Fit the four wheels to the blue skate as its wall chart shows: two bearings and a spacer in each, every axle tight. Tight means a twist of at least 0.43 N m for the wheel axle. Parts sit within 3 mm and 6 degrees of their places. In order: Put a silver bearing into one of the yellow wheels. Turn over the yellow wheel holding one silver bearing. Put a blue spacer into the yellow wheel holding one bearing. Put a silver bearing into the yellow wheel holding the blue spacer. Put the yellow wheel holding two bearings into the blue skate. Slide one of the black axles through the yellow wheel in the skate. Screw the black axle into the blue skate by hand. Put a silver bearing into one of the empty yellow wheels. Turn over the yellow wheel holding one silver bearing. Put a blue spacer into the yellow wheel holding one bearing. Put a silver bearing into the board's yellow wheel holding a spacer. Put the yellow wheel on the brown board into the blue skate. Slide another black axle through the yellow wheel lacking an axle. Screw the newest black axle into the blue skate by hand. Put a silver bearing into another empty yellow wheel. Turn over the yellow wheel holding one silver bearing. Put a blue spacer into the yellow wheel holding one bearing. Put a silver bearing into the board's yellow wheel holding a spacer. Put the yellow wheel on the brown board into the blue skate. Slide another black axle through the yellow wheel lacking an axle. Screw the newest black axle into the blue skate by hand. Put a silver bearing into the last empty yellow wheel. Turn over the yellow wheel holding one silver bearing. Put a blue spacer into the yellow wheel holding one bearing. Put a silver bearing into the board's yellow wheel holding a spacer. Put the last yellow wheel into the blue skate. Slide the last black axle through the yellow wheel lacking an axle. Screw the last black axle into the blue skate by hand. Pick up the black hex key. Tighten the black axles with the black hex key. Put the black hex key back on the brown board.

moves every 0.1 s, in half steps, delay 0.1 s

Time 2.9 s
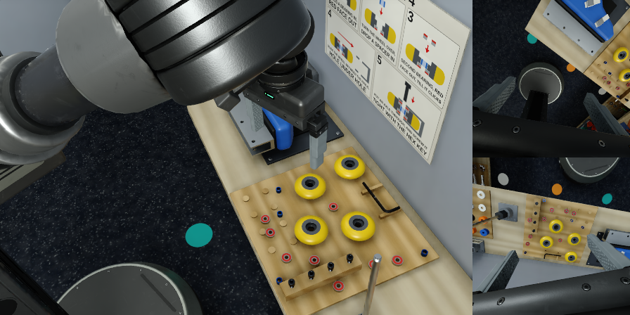C548 R508632367500600500431500572110e496537312 L451628455500600500569500428110e398532481

hold
R500494500 L500494500
R500480500e500482500 L500480500e500482500
R500464500e500464500 L500464500e500464500
R498454501e500454500 L497454499e500454500
R497450499e497454499 L497452499e497454499
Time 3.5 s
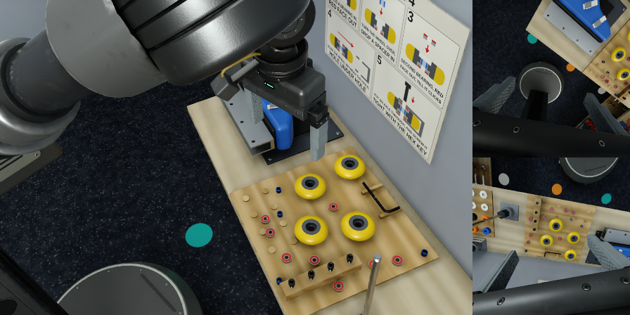C548 R509626367500600500431500572110e496533311 L452622455500600500569500428110e398528480

R498454501e497456499 L500454500e497456499
R500466500e503464501 L500466500e503464501
R500484500e505478502 L500484500e503478503
hold
hold
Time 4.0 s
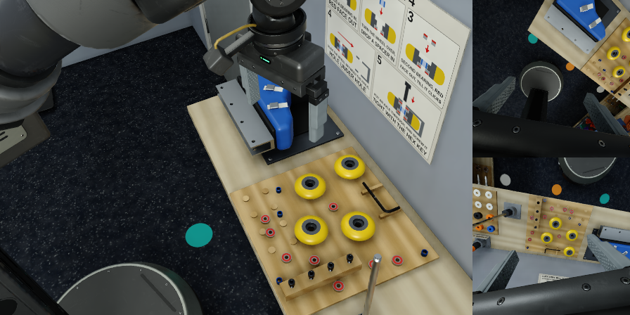C548 R508617367500600500431500572110e496523312 L451614455500600500569500428110e398518480

hold
hold
L498498501
B502500508
B505500524
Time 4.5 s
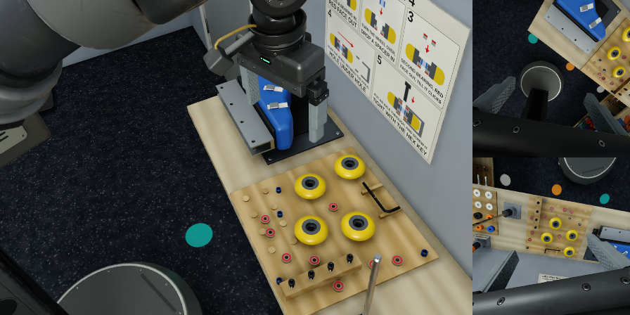C548 R508617367500600500431500572110e496523312 L451614455500600500569500428110e398518480

R502500505 B508500542
L500502509 B510501554
B512501561
R496498506 B512501557
B509500547
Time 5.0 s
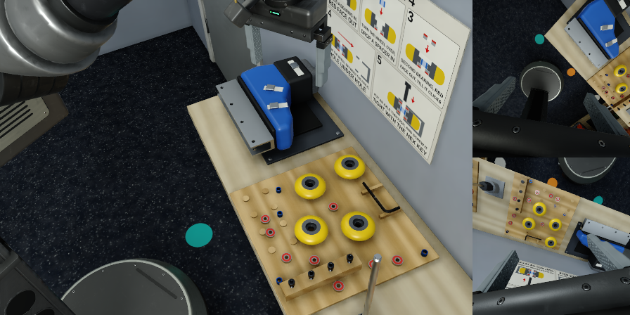C548 R512617398500600500419500559110e509523337 L440614474500600500581500441110e385518488

B506500532
R500500489 B503500514
R501500488 L502498490
hold
hold
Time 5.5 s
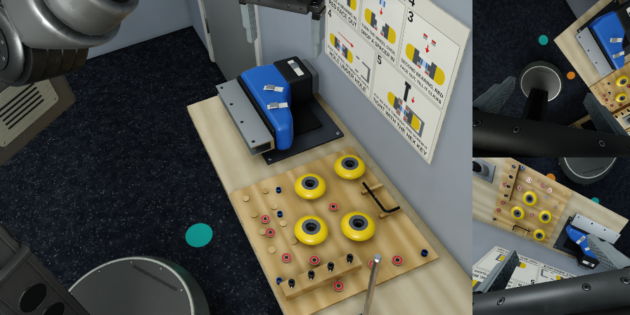C548 R511617410500600500415500552110e514523354 L434614481500600500585500448110e376518491

hold
hold
hold
hold
hold
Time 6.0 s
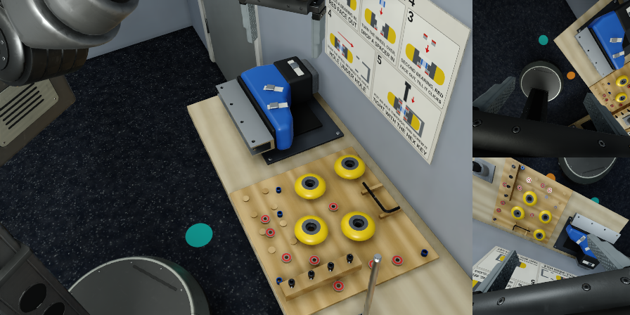C548 R511617411500600500415500552110e514523353 L434614481500600500585500448110e376518491

hold
L501504497500498500500
L501508493497496499500
L504512485495494498500
L508516479492490497500
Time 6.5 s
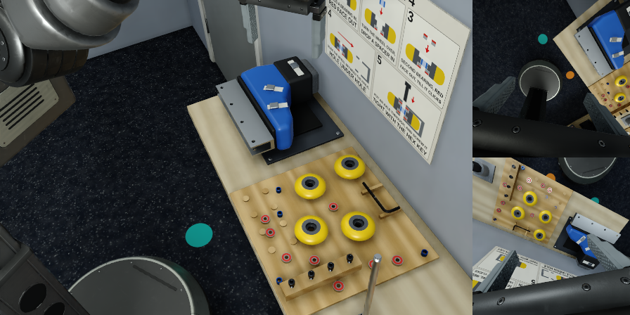C548 R512617410500600500415500552110e514523353 L434615479500600499586499450110e377519492

L511522471489488496500
L513526466488484497500e507538525
L513528461485480496500e509546529
L515530456482476495500e507548530
L516530447479474496500e507554530
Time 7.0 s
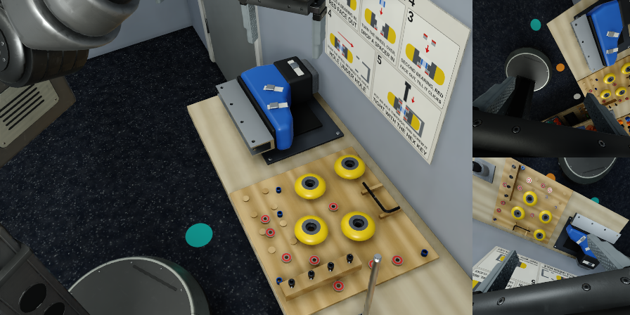C548 R512617410500600500415500552110e514523353 L438622470505599488593491464110e378527497

L517530440477470497500e508562532
L519528435474466496500e508570532
L522526431471464498500e504576533
L522522431465460500500e504584529
L521516429462454504500e500590529
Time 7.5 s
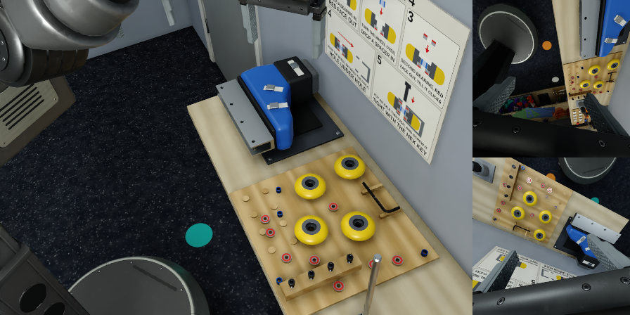C548 R512617410500600500415500552110e514523353 L443630453514593467599484498110e381545505

L523510428459450507500e497598528
L524504430455446511500e495604522
L524498437450440516500e489612520
L523492448447438524500e484608514
L521490460444436532500e477608508
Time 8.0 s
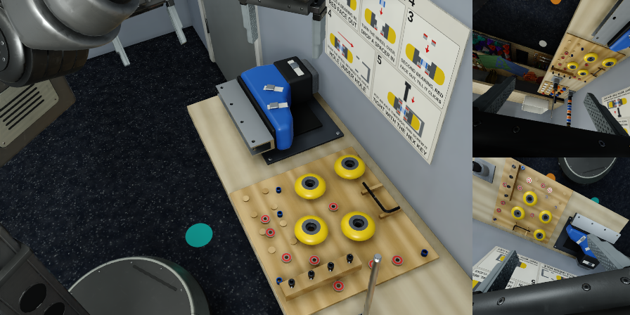C548 R512617410500600500415500552110e514523353 L450631435529576442586505551110e380571511

L518490472440436538500e474602505
L515490485438438543500e469592503
L513494494439440549500e467588499
L512494503438444552500e465582496
L510498509435446555500
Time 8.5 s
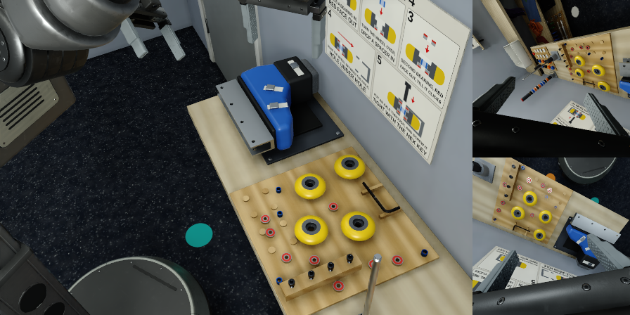C548 R512617410500600500415500552110e514523353 L455629430543553427532567567110e373598512

L508502514432450559500
L506506519431454561500
L506508524432456563500
L503512527430458564500e455564483
L500516530429460562500e452560482
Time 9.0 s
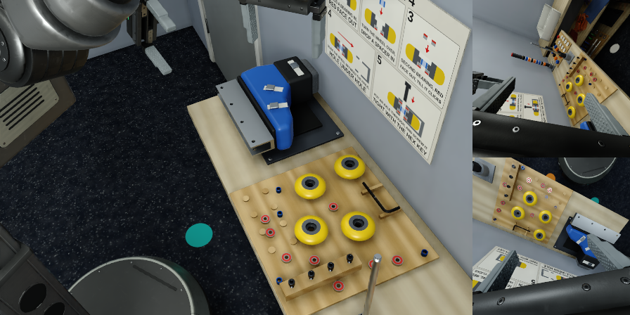C548 R512617410500600500415500552110e514523353 L457630435554531422463592510110e362619509

L498520534429464562500e452558480
L496524535428468560500e452558475
L494526536428470559500e450556472
L492530536429472558500e449552470
L488534536430474555500e451548469
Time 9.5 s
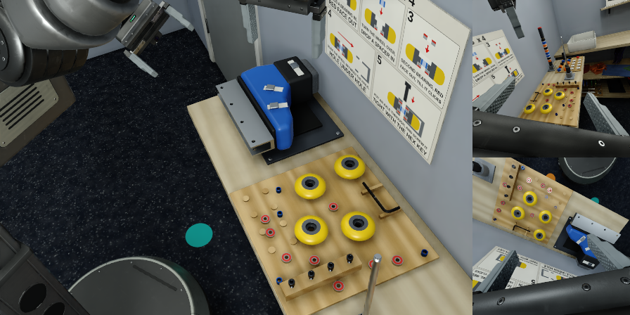C548 R512617410500600500415500552110e514523353 L456636444567513427429541443110e349634503

L485536535431476552500e451546469
L483538536431478551500e451542469
L482538534433480547500e453536468
L480542533437482546500e454532470
L478542529438482543500e456530469
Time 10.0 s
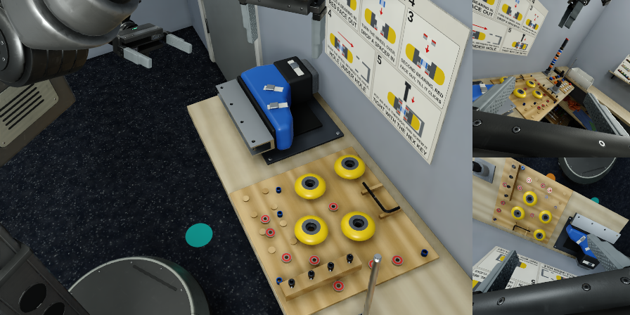C548 R512617410500600500415500552110e514523353 L452646454578503437442463427110e336646494

L475540528440484538500e456526469
L476538526443486534500e460522470
L476538524447486533500e464520472
L475538522452488530500e464518474
L476534520455488527500e468516477
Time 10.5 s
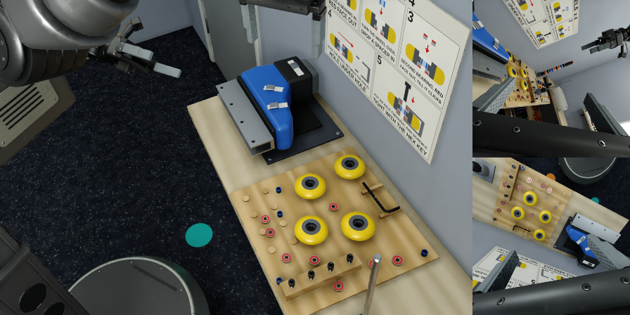C548 R512617410500600500415500552110e514523353 L445657461585500448473415455110e325653486

L479532516460490522500e471512478
L480528513464492518500e474510481
L482524513468492516500e477508482
L483522512473492514500e480506485
L486518508477494512500
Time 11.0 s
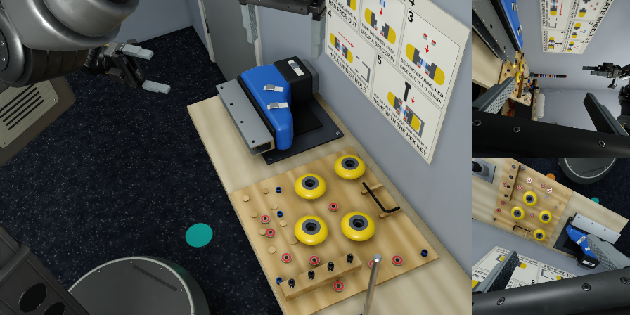C548 R512617410500600500415500552110e514523353 L439665465590500456493401487110e317656480

L488514508482496508500
L491510504487498506500
L495506502493498503500
hold
hold
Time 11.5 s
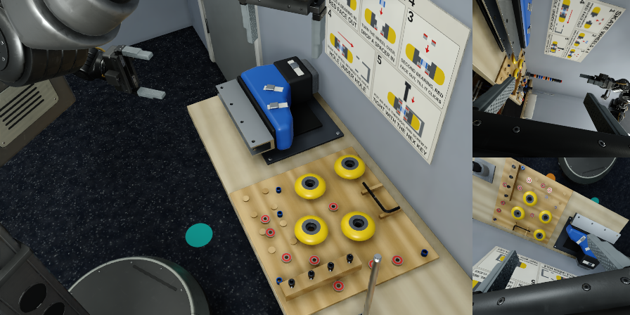C548 R512617410500600500415500552110e514523353 L437668467591500458500400500110e314657478

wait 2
R505500496502498499500
R511500491501492497500
R518502486502488495500e495498485
R522502481502486495500e493498479
R527502477503480492500e493502470 L500500500
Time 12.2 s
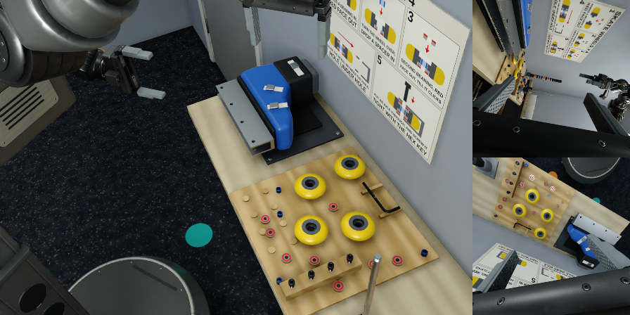C548 R514618409502600501412501548110e514523351 L437668467591500458500400500110e314657478

R533504472503476492500e494504463
R535506467502472490500e495508459
R539508461501468488500e493510455
R540512456501464487500e491514449
R537516455501462487500e491518449
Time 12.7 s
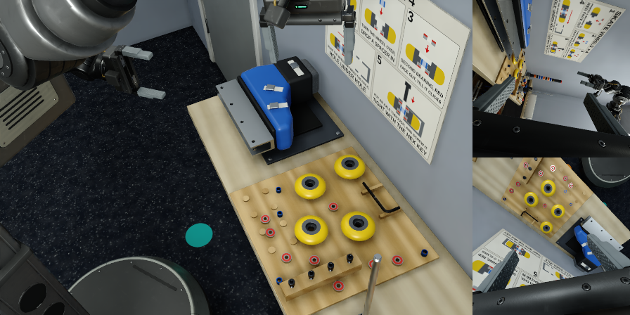C548 R523619400509599505404508525110e512525340 L437668467591500458500400500110e314657478

R533520452499460487500e492524447
R533526450496454486500e492528449
R529532452493452485500e493532450
R525536454493450485500
R520540456492446486500
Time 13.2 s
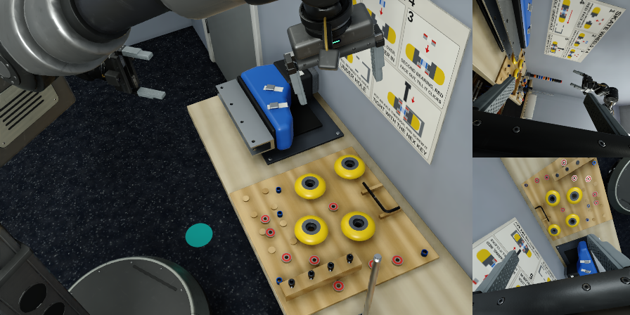C548 R533626387518598509403520485110e510533326 L437668467591500458500400500110e314657478

R515542460489444485500e496544462
R511546466487442486500e500550465
R506550473486442489500e502552471
R501552478486440489500e501554473
R499550483484440488500e503552477
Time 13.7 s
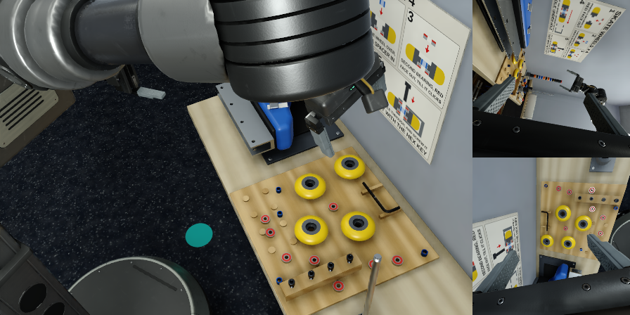C548 R537638377524596512428526436110e509545315 L437668467591500458500400500110e314657478

R497548488484442488500e505550487
R493546494484442488500e506544493
R493544499484442489500e505540498
R492540501483446490500e508542499
R494536505484450489500e508536503
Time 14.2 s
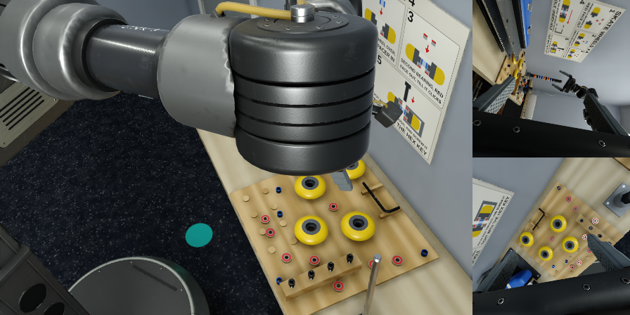C548 R536651375528595512476519405110e510558312 L437668467591500458500400500110e314657478

R494530505485452491500e509530505
R491528504486458493500e505528502
R495520509490464491500e507522506
R494520505490468493500e507520506
R498512505491474495500e504512505
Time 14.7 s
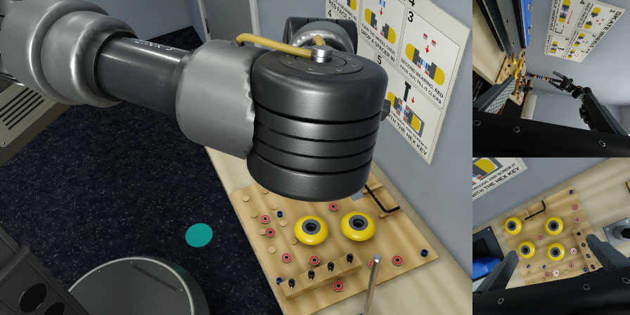C548 R534660376531594512519506402110e512567313 L437669467591500458500400500110e314657478

R497510503494482496500e504508505
R497506503497488497500e503506503
R499502503497494499500
hold
hold
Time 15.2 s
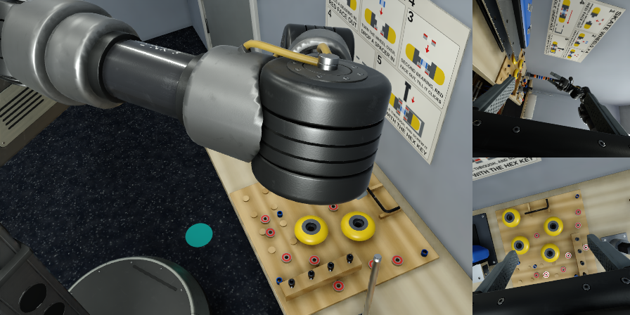C548 R533662377532594512535500406110e513569314 L437668467591500458500400500110e314657478

hold
R500534511498514505500
R501570526497532512460
R502592549497554523460
R503600566498574534460
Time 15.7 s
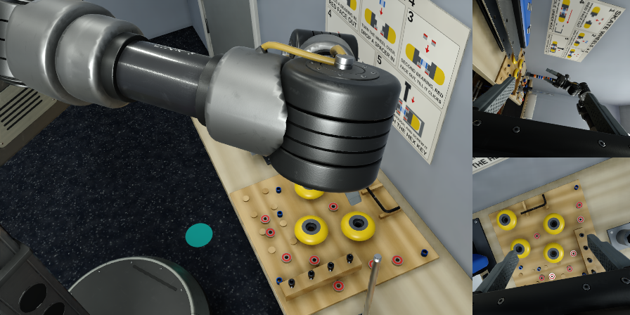C548 R533672381527596506519501402106e518574321 L437668467591500458500400500110e314657478

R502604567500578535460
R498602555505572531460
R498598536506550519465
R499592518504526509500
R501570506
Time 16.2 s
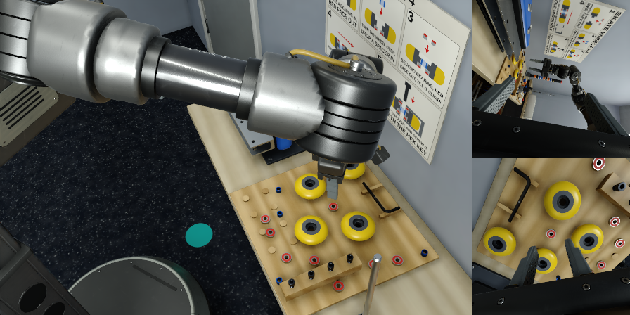C548 R534700395501600499460500408037e524595345 L437668467591500458500400500110e314657478

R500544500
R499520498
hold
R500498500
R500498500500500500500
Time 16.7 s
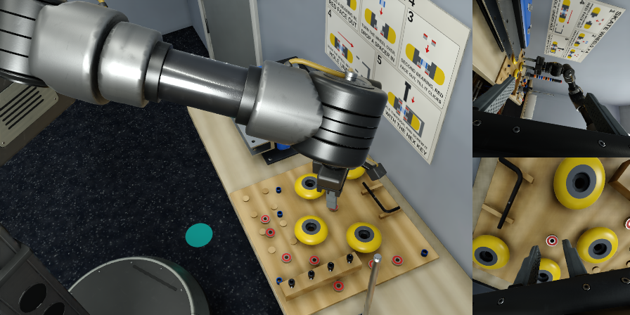C548 R534708396501600500459500409036e523601349 L437668467591500458500400500110e314657478

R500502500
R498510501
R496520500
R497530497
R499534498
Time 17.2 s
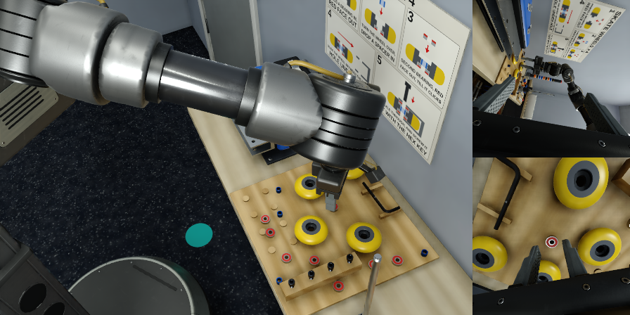C548 R533712396500600500459500409036e523603349 L437668467591500458500400500110e314657478

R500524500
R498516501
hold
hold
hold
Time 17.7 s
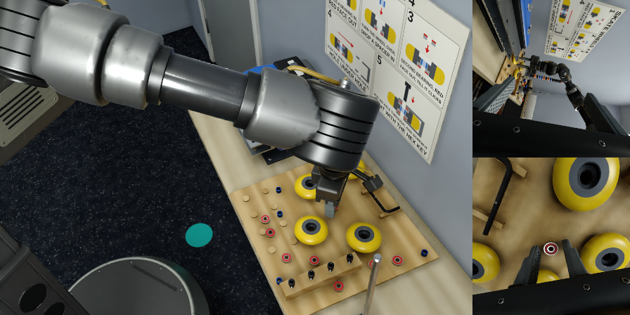C548 R533717396500600500459500409036e522606351 L437668467591500458500400500110e314657478

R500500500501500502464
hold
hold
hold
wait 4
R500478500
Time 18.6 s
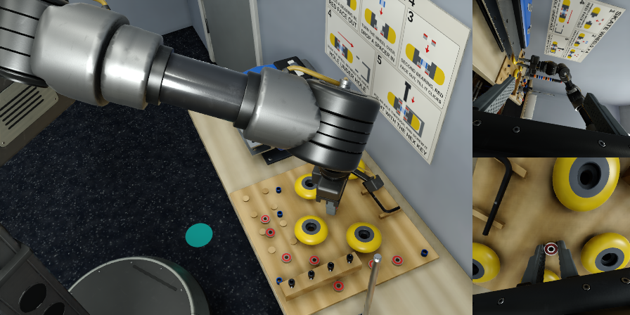C548 R533717396500600500459500409021e522606351 L437668467591500458500400500110e314657478

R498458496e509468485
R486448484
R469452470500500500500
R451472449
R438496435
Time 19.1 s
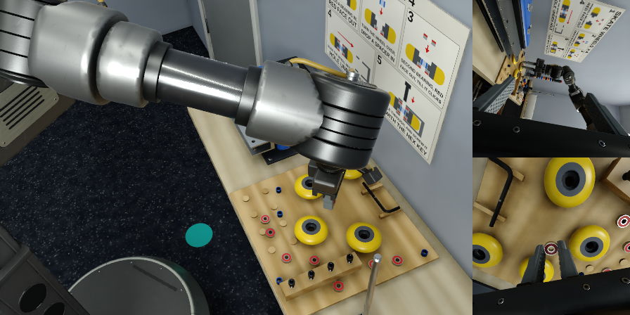C548 R530707392500600500459500409021e523599345 L437668467591500458500400500110e314657478

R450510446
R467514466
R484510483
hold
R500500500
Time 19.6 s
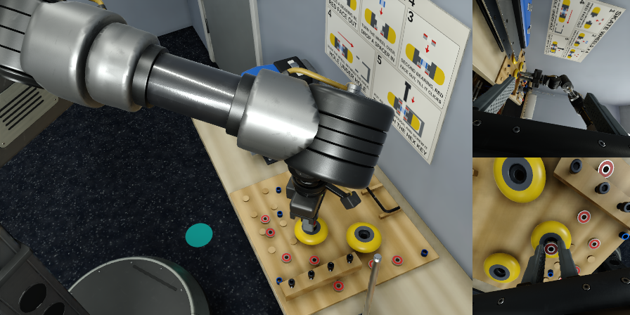C548 R519708381500600500459500409021e522595336 L437668467591500458500400500110e314657478

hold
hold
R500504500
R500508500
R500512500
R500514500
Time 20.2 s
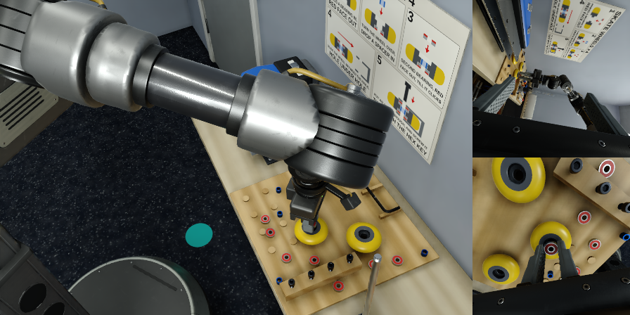C548 R519709381500600500459500409021e522596336 L437668467591500458500400500110e314657478

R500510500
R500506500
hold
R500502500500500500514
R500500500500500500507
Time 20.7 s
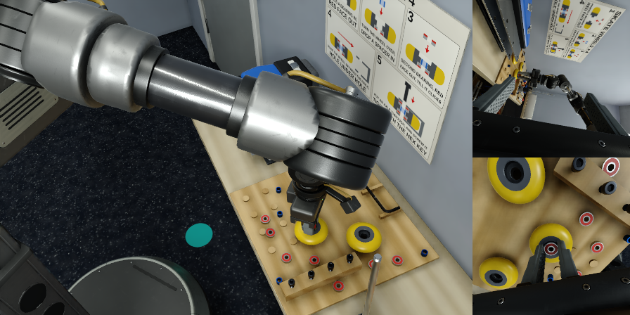C548 R519711381500600500459500409021e522597337 L437668467591500458500400500110e314657478

hold
hold
hold
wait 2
R500494500
R500490500500500500485
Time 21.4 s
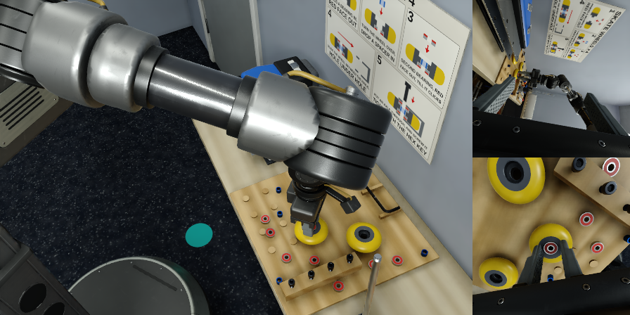C548 R519711381500600500459500409028e522597337 L437668467591500458500400500110e314657478

hold
hold
hold
hold
R501502502
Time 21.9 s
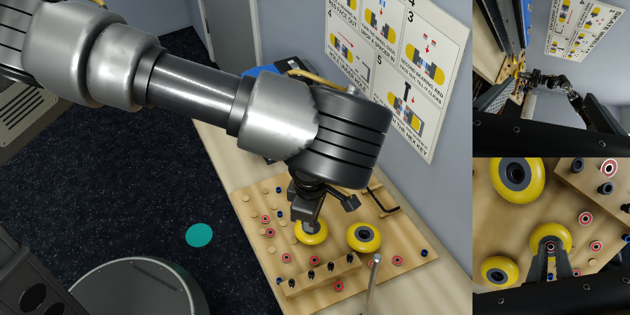C548 R519710381500600500459500409013e522597337 L437668467591500458500400500110e314657478

R498504501
R498508501
R500510500
R500508500
R500508500
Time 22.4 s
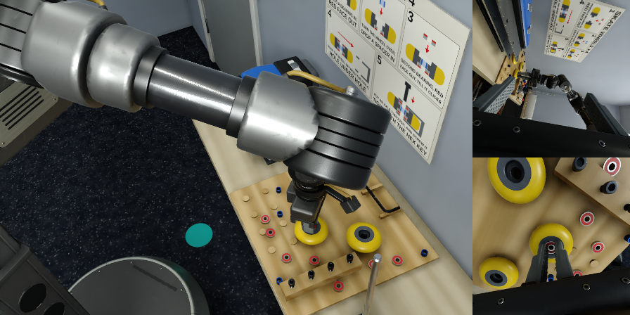C548 R519711381500600500459500409013e522598337 L437668467591500458500400500110e314657478

hold
hold
R499498498
R499488498500500500540
R500482500500500500540
R500484500500500500540
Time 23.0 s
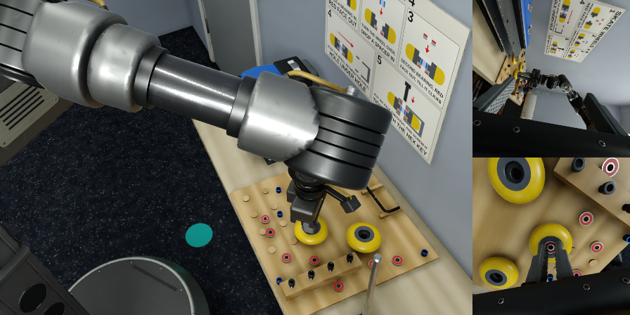C548 R519710381500600500459500409013e522597337 L437668467591500458500400500110e314657478

R498490501500500500540
R500496500500500500540
R502500499500500500540
R502500499500500500529
R500500500
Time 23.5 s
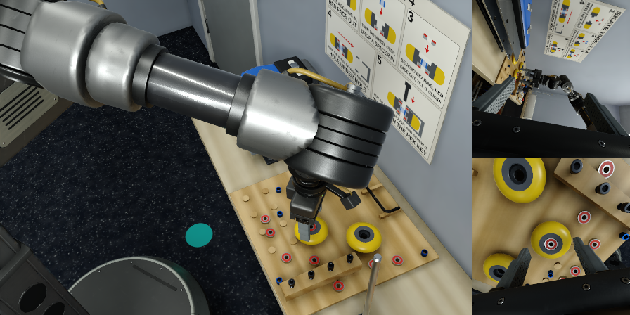C548 R519708381500600500459500409076e522596336 L437668467591500458500400500110e314657478

hold
hold
R498510501
R498520501
R500528500
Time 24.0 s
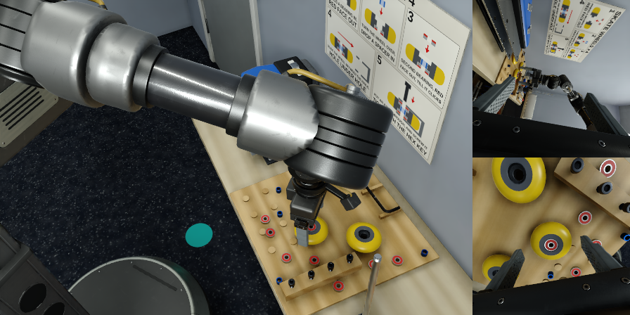C548 R519710381500600500459500409090e522596336 L437668467591500458500400500110e314657478

R500530500
R498524501
R500514500
R500506500
hold
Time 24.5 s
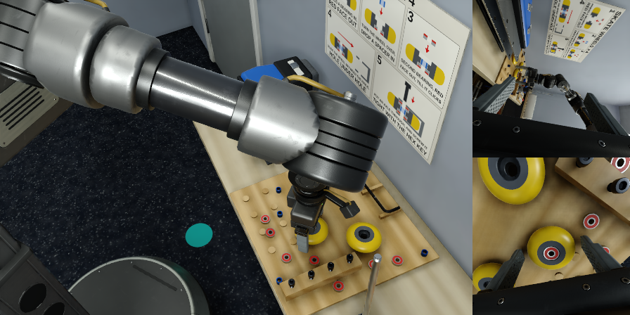C548 R519716381500600500459500409090e521600339 L437668467591500458500400500110e314657478

hold
R500500500500500500460
R500500500500500500460
R500500500500500500460
R500500500500500500460
R500500500500500500490
